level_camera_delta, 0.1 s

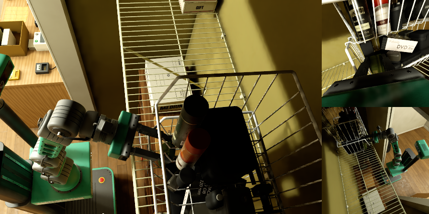R 75 649 215, 96 23 -19, -19 1 -98, 44. Camera 2413, 8 89 46, 100 -8 0

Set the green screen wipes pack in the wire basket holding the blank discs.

R487494503500500499499
